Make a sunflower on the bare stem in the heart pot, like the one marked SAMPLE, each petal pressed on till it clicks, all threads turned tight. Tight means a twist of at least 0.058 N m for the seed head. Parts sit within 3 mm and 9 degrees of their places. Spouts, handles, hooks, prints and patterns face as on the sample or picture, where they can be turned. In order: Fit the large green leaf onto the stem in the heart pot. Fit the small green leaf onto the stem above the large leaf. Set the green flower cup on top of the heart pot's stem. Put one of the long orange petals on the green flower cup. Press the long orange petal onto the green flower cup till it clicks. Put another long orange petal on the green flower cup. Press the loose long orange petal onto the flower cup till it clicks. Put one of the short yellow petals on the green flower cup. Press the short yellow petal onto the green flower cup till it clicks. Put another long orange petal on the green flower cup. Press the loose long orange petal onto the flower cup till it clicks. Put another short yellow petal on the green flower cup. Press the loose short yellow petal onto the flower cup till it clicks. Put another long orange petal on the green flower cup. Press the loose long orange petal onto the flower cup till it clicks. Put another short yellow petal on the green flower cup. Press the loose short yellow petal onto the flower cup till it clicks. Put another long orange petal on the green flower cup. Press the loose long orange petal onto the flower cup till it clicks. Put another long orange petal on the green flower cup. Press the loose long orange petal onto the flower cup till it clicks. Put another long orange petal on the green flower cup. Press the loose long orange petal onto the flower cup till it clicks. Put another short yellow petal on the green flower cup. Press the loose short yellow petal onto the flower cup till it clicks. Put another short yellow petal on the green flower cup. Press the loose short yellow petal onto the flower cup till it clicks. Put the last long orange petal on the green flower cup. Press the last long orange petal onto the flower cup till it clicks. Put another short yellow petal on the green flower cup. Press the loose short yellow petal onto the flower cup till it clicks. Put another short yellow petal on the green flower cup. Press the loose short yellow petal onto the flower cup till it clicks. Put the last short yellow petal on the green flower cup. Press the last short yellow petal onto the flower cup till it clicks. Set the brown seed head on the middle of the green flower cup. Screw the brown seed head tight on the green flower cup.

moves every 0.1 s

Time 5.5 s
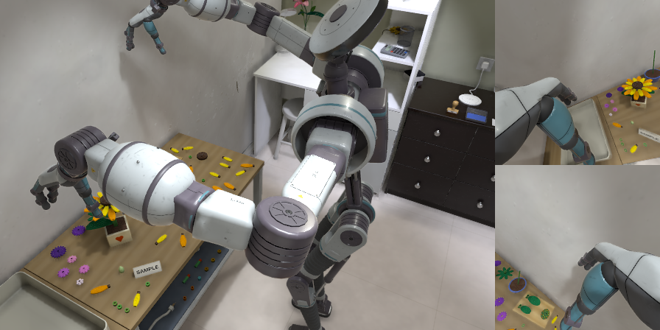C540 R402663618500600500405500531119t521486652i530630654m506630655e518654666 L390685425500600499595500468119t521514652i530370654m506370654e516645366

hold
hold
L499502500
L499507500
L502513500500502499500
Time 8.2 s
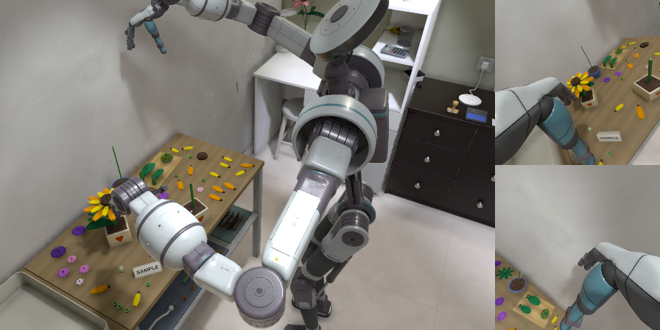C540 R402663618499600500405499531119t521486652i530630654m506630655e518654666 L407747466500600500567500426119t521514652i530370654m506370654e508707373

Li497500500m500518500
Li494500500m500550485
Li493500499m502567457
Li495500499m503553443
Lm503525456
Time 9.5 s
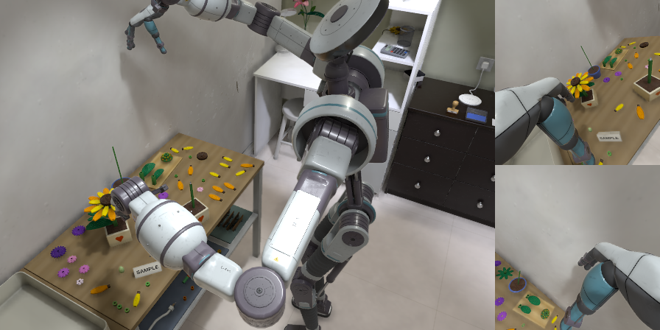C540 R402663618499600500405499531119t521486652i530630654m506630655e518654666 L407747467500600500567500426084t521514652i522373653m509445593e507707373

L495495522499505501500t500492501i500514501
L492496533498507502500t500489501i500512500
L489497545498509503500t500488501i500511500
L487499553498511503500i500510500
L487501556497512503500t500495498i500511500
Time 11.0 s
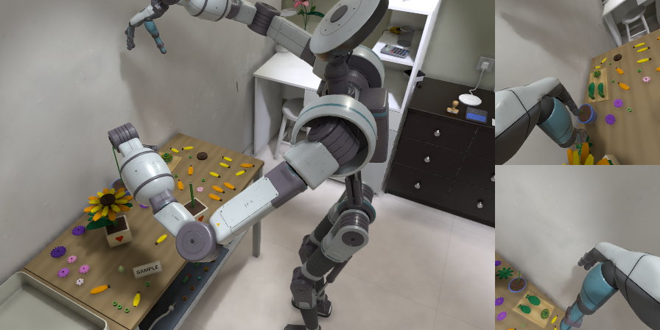C540 R402663618499600500405499531119t521486652i530630654m506630655e518654666 L388752545479598497514500401018t522470653i523417655m509445593e465734437

L488517552500512505500t500501500i500501500m499500500
L488519551500512505500t499500500m499500500
L488522551500512505500t500496500i500502500m500501500
L488526549501512505500t501483496i502515496m501500497
L489528547501512505500t500498500i499498500m501500500
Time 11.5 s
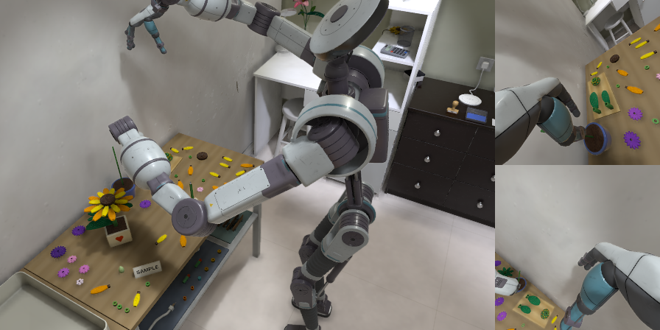C540 R402663618499600500405499531119t521486652i530630654m506630655e518654666 L381763573471596502491499400007t522463652i524425654m508446592e459735461

L489532544501511505500i499493501m500500501
L490536541502511505500
L491542535502512505500
L493546528501512505500
L496545518501510504500
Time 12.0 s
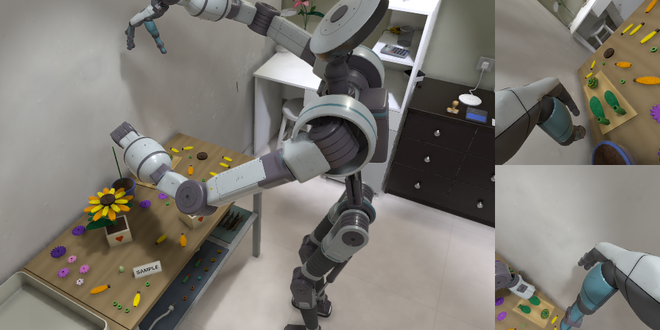C540 R402663618499600500405499531119t521486652i530630654m506630655e518654666 L376783594465593511469499405013t521465653i523418655m509446593e460736484

L498540510502508503500
L499529503502505503500
L499517500501503502500
L499507498
hold
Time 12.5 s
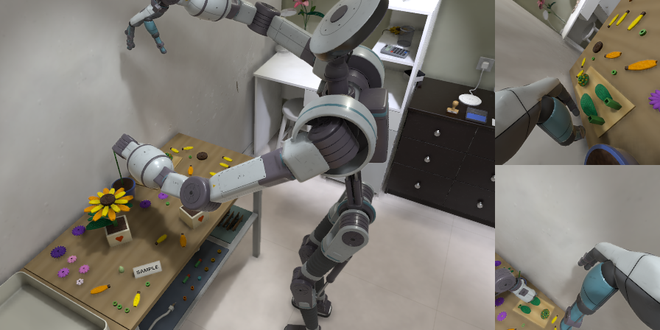C540 R402663617499600500405499531119t521486652i530630654m506630655e518654666 L375796597463591516461500408013t521466653i523418655m509446593e462739489

L501501500
hold
hold
hold
hold
L501504502
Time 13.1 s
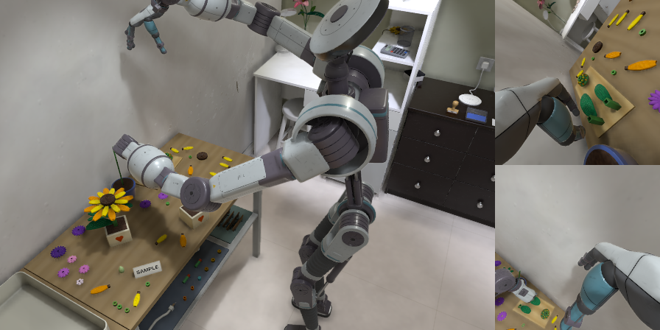C540 R402663618499600500405499531119t521486652i530630654m506630655e518654666 L375796597463591516461500408013t521466653i523418655m509446593e462739489

L502509503e501498503
L503514505500501500500e502500505
L503517504e503502507
L504521503
L501517501
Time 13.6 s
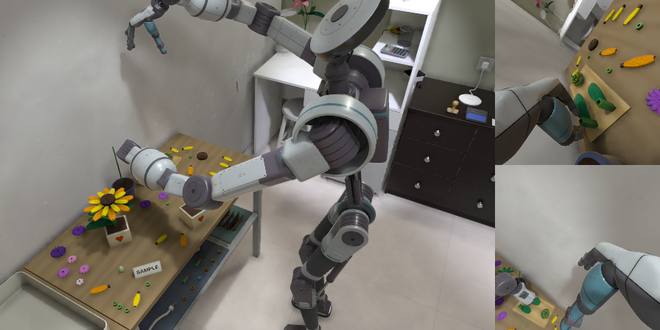C540 R402663618499600500405499531119t521486652i530630654m506630655e518654666 L376804599463592516460500408013t521466653i523418655m509446593e464740492

L500513500
L501512499
L501513499
Li500499501
hold
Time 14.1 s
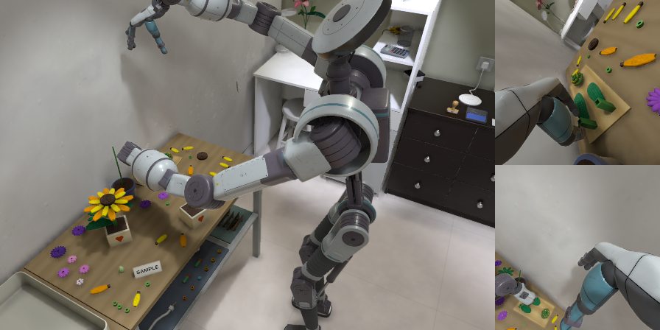C540 R403663617499600500405499531119t521486652i530630654m506630655e518654666 L377805599463591518460502408013t521466653i523420654m509446593e464740494

hold
L499506498
L499500498i500502501
L499499500i500503500
Li501505500
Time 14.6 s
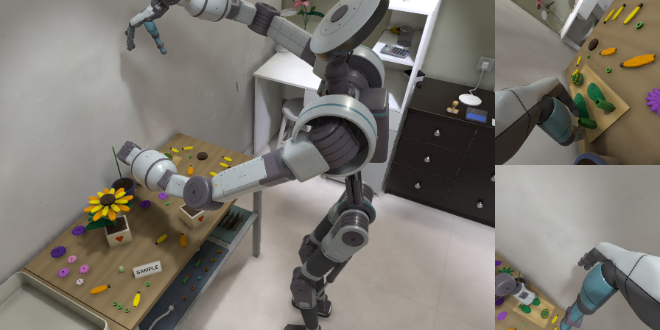C540 R402663618499600500405500531119t521486652i530630654m506630655e518654666 L376805599463591517460501408012t521466653i523422655m509446593e464741492

Li501505500
hold
Li500505500
Li500505500
Li500505500
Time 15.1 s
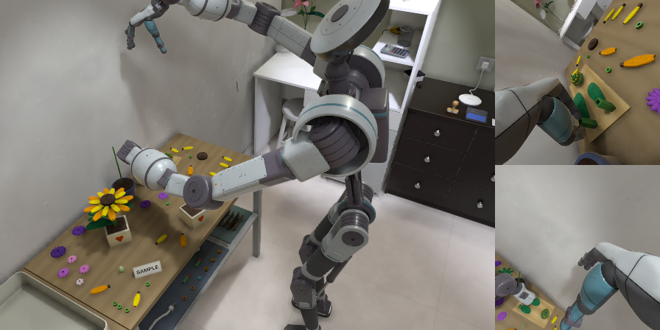C540 R402662618499600500405499531119t521486652i530630654m506630655e518654666 L376804599463591516460500408008t521466653i524429655m509446593e464740493

Li500505500
Li500506500
L500500500t500497500i500503499
L500497500t500496500i500502499m500500498
L500494500t501494499i501504498m500500497
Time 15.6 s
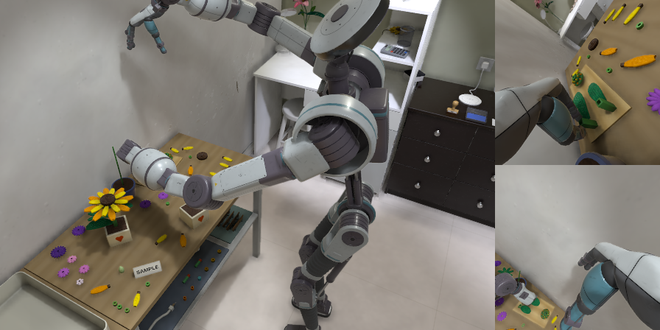C540 R402663618499600500405499531119t521486652i530630654m506630655e518654666 L376803599463591516460500408005t521466654i525435655m509446592e464740493

L500491499m500500496
L500490499t501493499i500501500
L500487500m500500498
L500485500
L500485500
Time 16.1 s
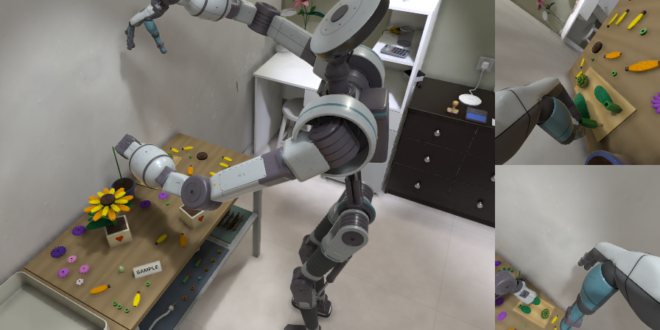C540 R402663618499600500405499531119t521486652i530630654m506630655e518654666 L376796599463591516460500408004t521464654i525433656m509446588e463739491

L500488500
hold
L500498500
hold
hold
hold
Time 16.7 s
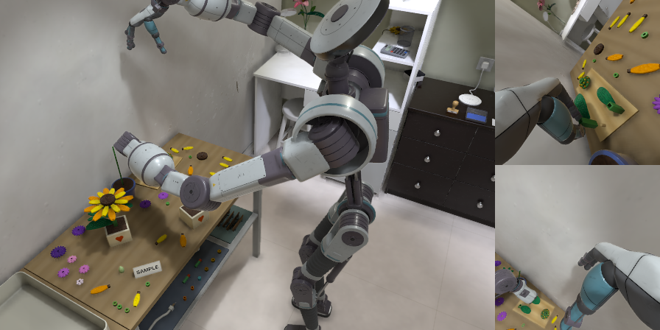C540 R402663618499600500405499531119t521486652i530630654m506630655e518654666 L376794599463591516460500408004t521464653i525433656m509446588e462738490

L500500501e494491494
Le488484490
L499499499e487480488
Le488481490
L499500499e488480491
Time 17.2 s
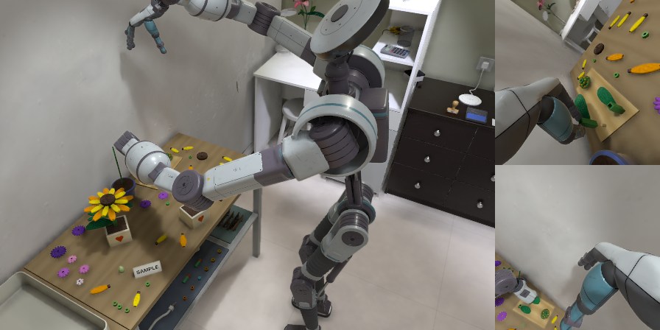C540 R402663618499600500405499531119t521486652i530630654m506630655e518654666 L376794599463591516460500408003t521463653i525433656m509446588e457730485

Le488479493
Le489479494
Le490478495
Le491479497
Le491479498
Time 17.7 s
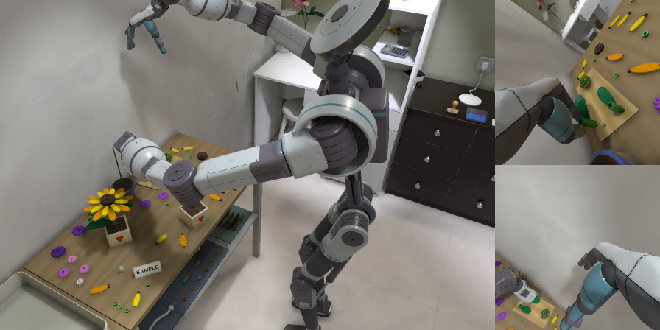C540 R402663618499600500405499531119t521486652i530630654m506630655e518654666 L376794599463591516460500408003t521463653i525433656m509446588e451719483

L500499499e492479499
L499499499e492479500
Le493479502
hold
hold
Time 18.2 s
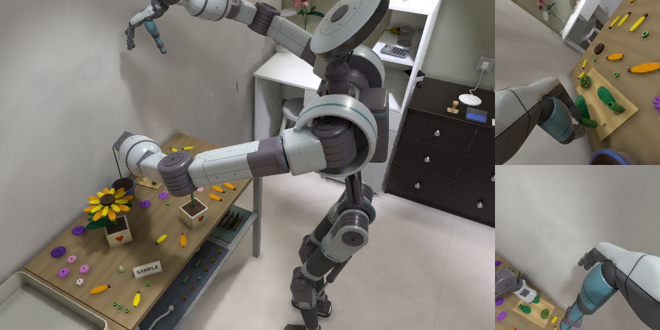C540 R402663618499600500405499531119t521486652i530630654m506630655e518654666 L376794599463592516460500408003t521463653i525433656m509446588e447709483

hold
hold
hold
L500495500500499500500
L501489501500497500500t501495499i501504498m500500499
L506483502500492500500m500500498e493477487
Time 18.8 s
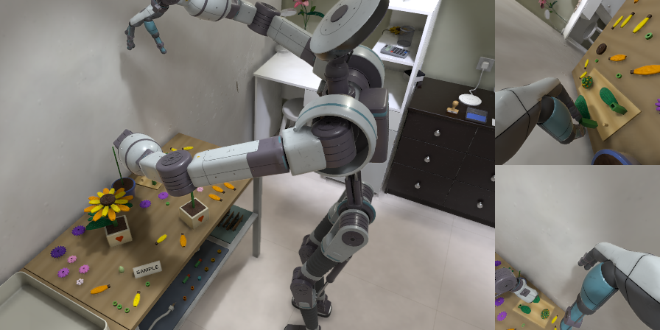C540 R402663618499600500405499531119t521486652i530630654m506630655e518654666 L376791599463592515463500407003t521463653i525435655m509446588e447708482

L513480503500486500500e490465485
L516481502500484500500t501494499e490455488
L517484502501485500500e491452496
L517488502501487500500e493450503
L516490501500488499500e495450510
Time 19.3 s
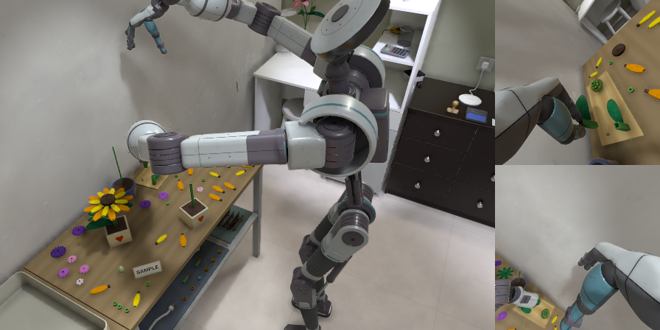C540 R402663618499600500405500531119t521486652i530630654m506630655e518654666 L385783599459591505489500401003t521465654i525437655m509446586e442685478

L514490501500489499500e498454513
L514491500500489499500e500468508
L517492499500488499500e500488497
L521489499500485499500e499504487
L522487498500482500500e499512484
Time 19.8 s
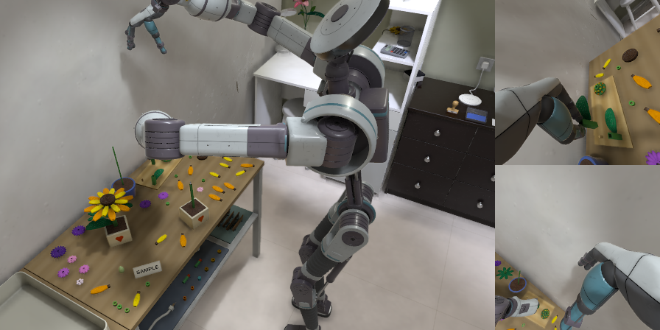C540 R402663618499600500405500531119t521486652i530630654m506630655e518654666 L394778599461592495512500401003t521464654i526437655m509446586e441672479

L523486497501480500500e500511487
L524485497501480500500e500508492
L524485496500480500500e500504496
L525488495500480500500e500503501
L524487493500480500500
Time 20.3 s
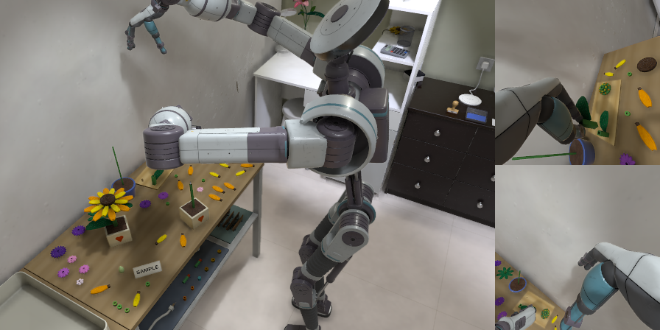C540 R402663618499600500405499531119t521486652i530630654m506630655e518654666 L407770595465592483547502412002t521464654i526437655m509446586e441676474

L523486492500480500500
L524488490499480500500
L523488489499481500500e500496510
L522488488499481500500e500494510
L521488487499480500500e500495511
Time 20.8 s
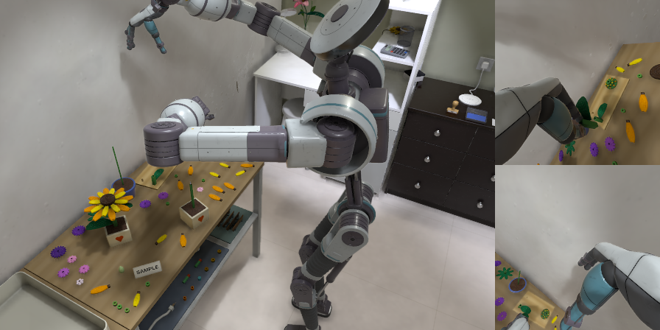C540 R402663618499600500405499531119t521486652i530630654m506630655e518654666 L419763589472592472575503434002t521464654i526437654m509446586e441675477

L521489486499480499500e500497510
L520488484499480499500e500498509
L519488483499480500500e501498508
L519490481499480500500e501499508
L518490481499480499500
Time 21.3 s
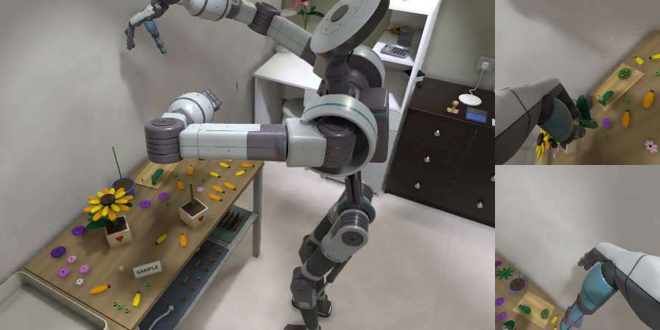C540 R402662618499600500405499531119t521486652i530630654m506630655e518653666 L429756579484592465594503465002t521464654i526437654m509446586e441674479

L517491480498480499500
L515491478498480499500e500499503
L513490477499480499500e500486504
L512490476499480499500e500473506
L512490476499480499500e501467507
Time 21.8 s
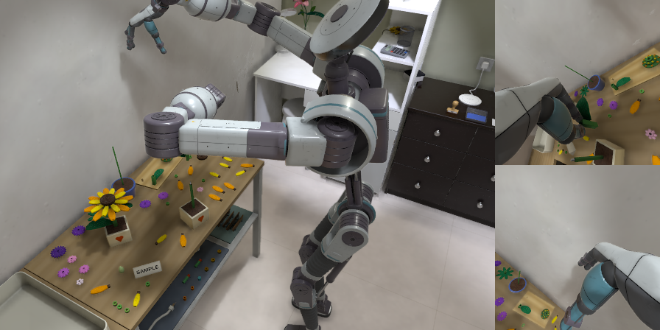C540 R402663618499600500405500531119t521486652i530630654m506630655e518654666 L437751567498593462600503501002t521464654i526437654m509446586e441669480

L511491475499480499500e503465505
L509491474499480499500e504464503
L508492473499480499500e505464502
L507493472499480499500e505465501
L505492472499480499500e507464499
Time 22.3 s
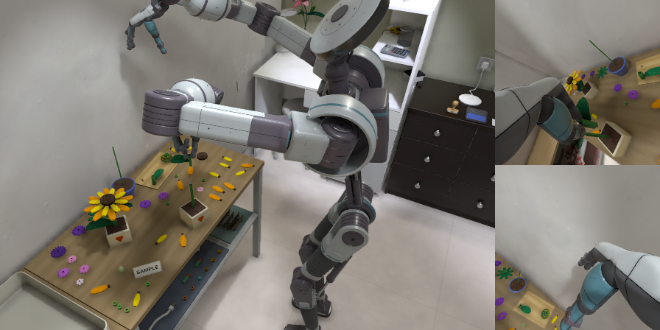C540 R402663618499600500405499531119t521486652i530630654m506630655e518654666 L442747553510593464593504536002t521464654i526438654m509446586e443651480

L504493471499479499500e508464498
L502494471499479499500e506473493
L502497471499480498500e502489485
L500499471499481499500
L499501476500484499500
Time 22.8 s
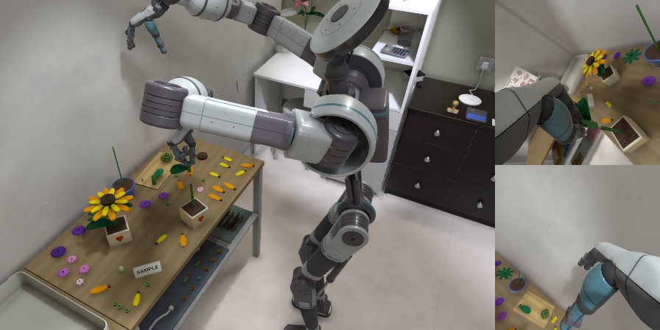C540 R402662618499600500405499531119t521486652i530630654m506630655e518654666 L443744538522593470575504566002t521464654i526438654m509446586e445641474

L500507486500490499500
L500508495499496499500
L500505500
hold
hold
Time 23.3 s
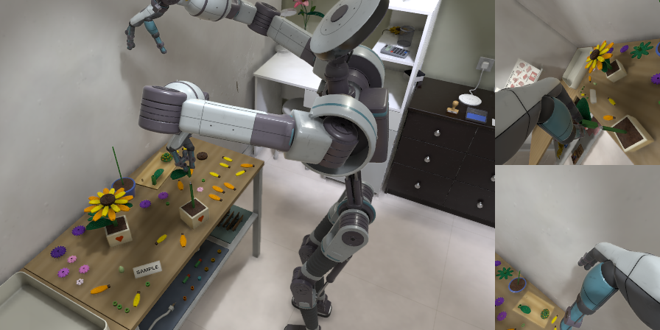C540 R402663618499600500405499531119t521486652i530630654m506630655e518654666 L443747536525592470571504571002t521464654i526438654m509446586e445643471

hold
hold
hold
hold
hold
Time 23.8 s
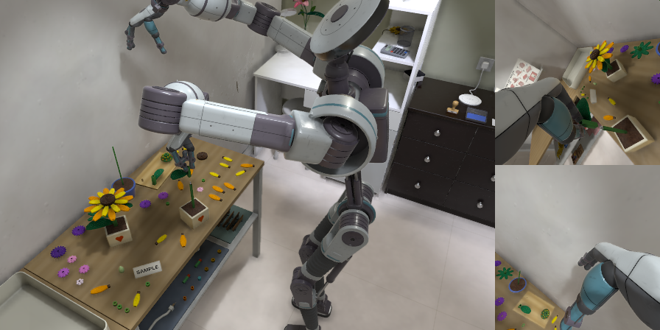C540 R402663618499600500405499531119t521486652i530630654m506630655e518654666 L443747536525592470571503571002t521464654i526438654m509446586e445643471

hold
hold
hold
L501503499500497500500
L501507498501493500500i499499500
L501509498501493500500t501495499i499498500
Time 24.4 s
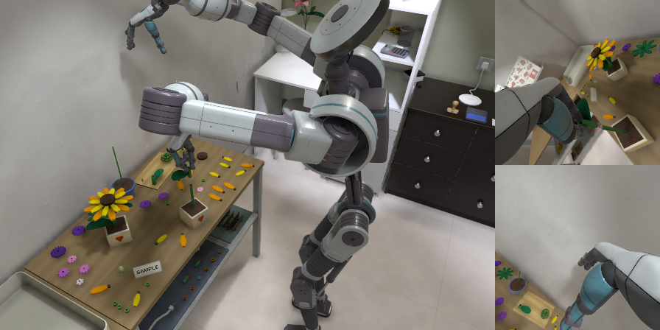C540 R402663618499600500405499531119t521486652i530630654m506630655e518654666 L444748536526592472567503574002t521464654i525438654m509446586e444645471

L501508498500494500500m500500501
L501505499
L501504499500498500500
L501503500m500500501
L500502500
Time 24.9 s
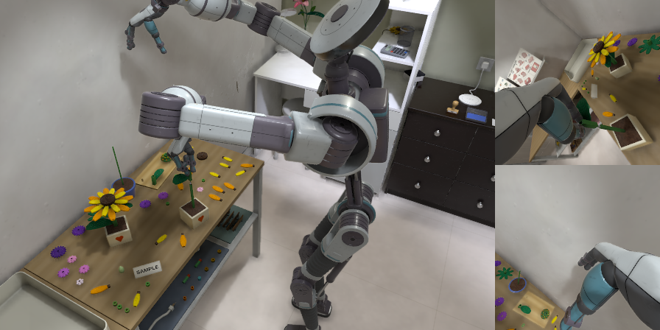C540 R402663618499600500405499531119t521486652i530630654m506630655e518654666 L444751535528592474563503578002t521464654i525437654m509446587e444647471

Lm500500501
hold
hold
L501502499501501501500m500500501
L501503498
L501503497
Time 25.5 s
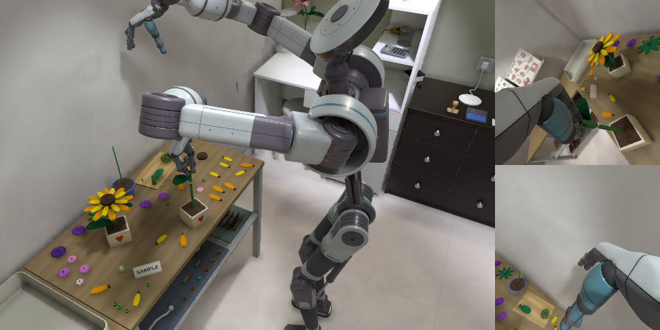C540 R402663618499600500405499531119t521486652i530630654m506630655e518654666 L444752535527593475563503577002t521464654i525437654m509446589e444648470

L500502498t501496499
L500502498
L500502498
L500503499
L500502501
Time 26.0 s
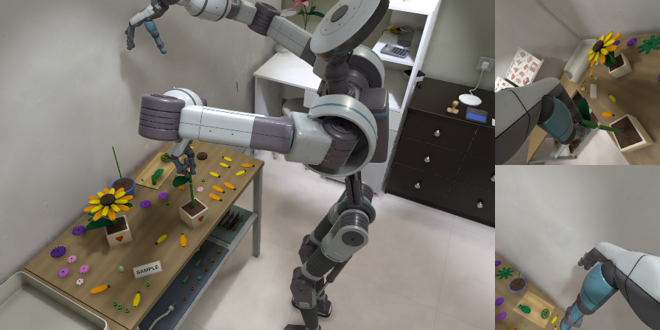C540 R402663618499600500405499531119t521486652i530630654m506630655e518654666 L444753534527593475563503577002t520464653i525437654m509446589e444648470

L500503502
L501503502
L500504501
hold
L500502500e500499501
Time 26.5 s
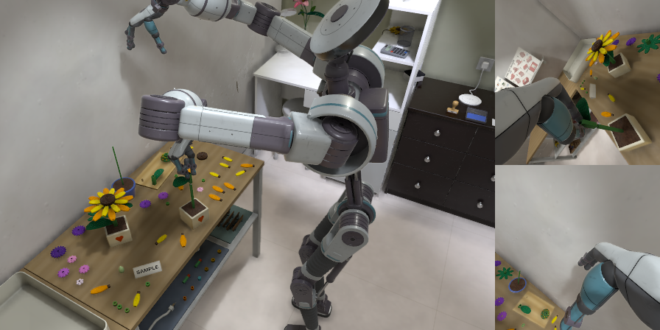C540 R402663618499600500405499531119t521486652i530630654m506630655e518654666 L444754534527593475563503577002t521464653i525437654m509446589e444649470

Le501497501
hold
hold
hold
hold
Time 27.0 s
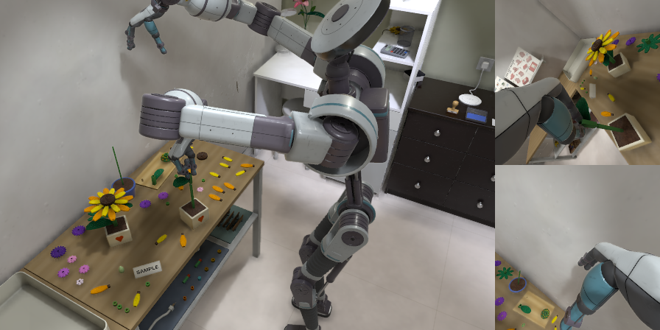C540 R402663618499600500405500531119t521486652i530630654m506630655e518654666 L445755534527593475563503577002t521464653i525437654m509446589e444648471

L499502500
L500503500
L500504500
L500505500
L500506500
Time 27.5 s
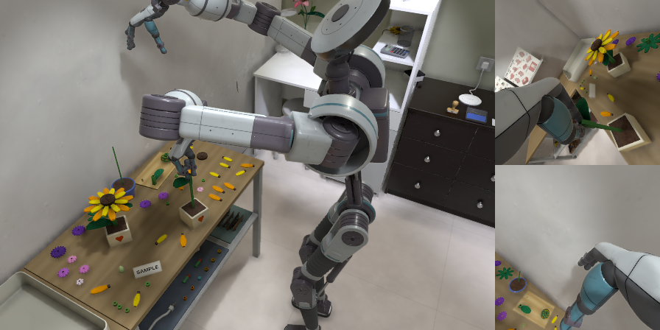C540 R402663618499600500405499531119t521486652i530630654m506630655e518653666 L445756534527593475563503577002t520464653i525437654m509446589e444649471

L500505500
L499504500
hold
hold
hold
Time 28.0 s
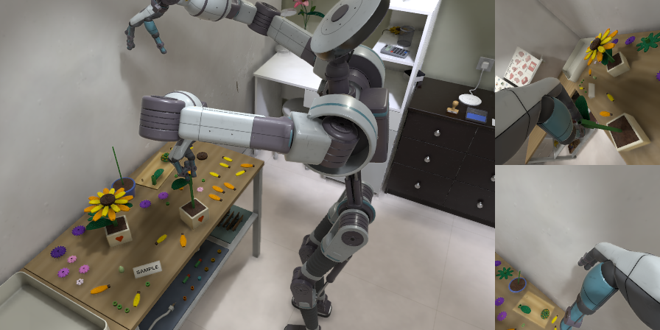C540 R402663618499600500405499531119t521486652i530630654m506630655e518653666 L444757534527593475563503577002t521464654i525437654m509446589e444650471

L500505500499500498500
L500511501498500497500
L499520501496500494500
L499529502494500492500
L498532502493500492500
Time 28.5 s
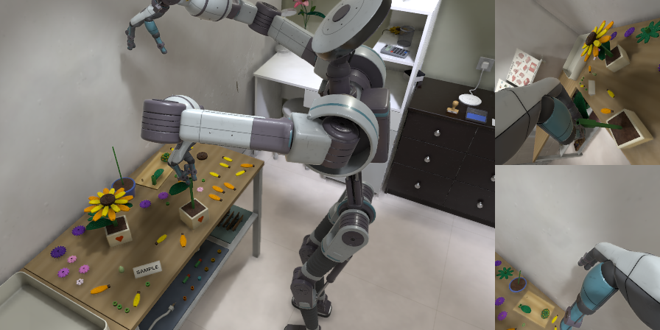C540 R403663617499600500405499531119t521486652i530630654m506630655e518654666 L444762534534589469563503577004t521465654i525436655m509446589e443655475

L499533502494500492500e497524520
L500530501494500491500e498523520
L500528501494500492500e499523520
L500528501494500492500
L501529500494500493500
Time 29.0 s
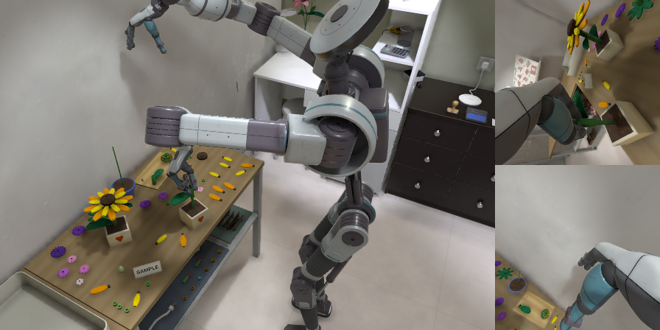C540 R402663618499600500405499531119t521486652i530630654m506630655e518654666 L444776535547579459563502577004t521466654i525436655m509446589e442667486

L501529500
L502528500499500498500
L503524500
L504518499
L504513499
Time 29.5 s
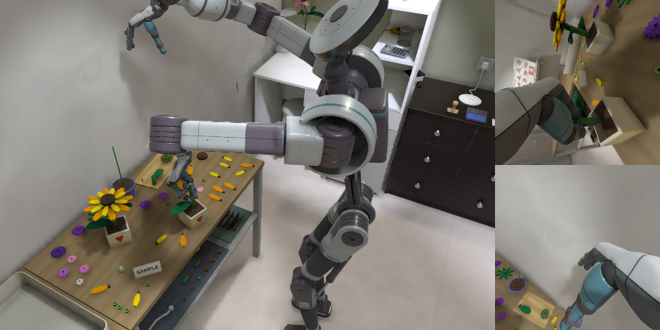C540 R402663618499600500405500531119t521486652i530630654m506630655e518654666 L443788535550575457563502578004t521465654i525435655m509446588e442677490

L505511500
hold
hold
L504504500
hold
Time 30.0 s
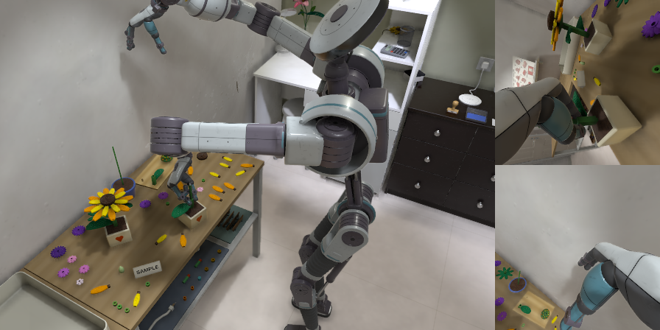C540 R402663618499600500405500531119t521486652i530630654m506630655e518654666 L443790535550575457563503578004t522464653i525433655m509446589e442678490

hold
hold
hold
L504501501e501498503
L504500501
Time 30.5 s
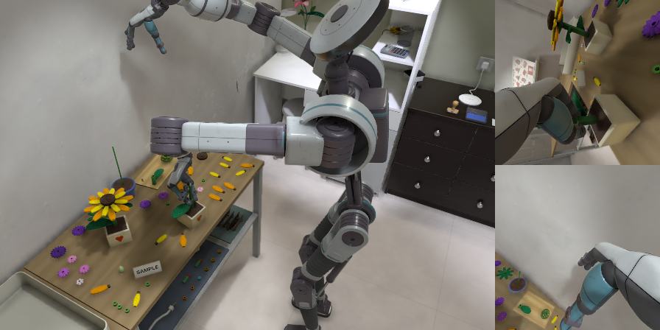C540 R402663617499600500405500531119t521486652i530630654m506630655e518654666 L443790534550575457563503578004t522464653i525433656m509446589e442678490

hold
hold
hold
L504502500
hold
